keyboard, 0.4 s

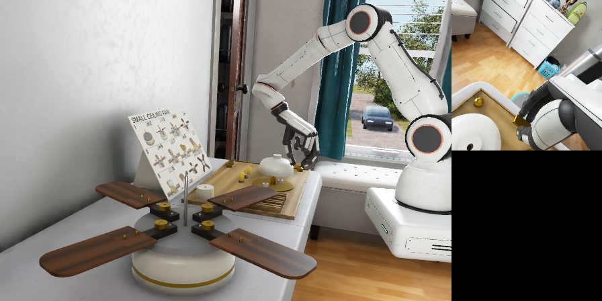R 284 356 1408, 0 100 -1, 98 -1 -21, 17, tips 21 47 176, 33 86 178, 9 85 177, -14 59 84, -31 58 76. Base. Camera 432, 1 23 97, 100 -5 0

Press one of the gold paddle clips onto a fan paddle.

> a16 r38 s34 q9 j1 x15
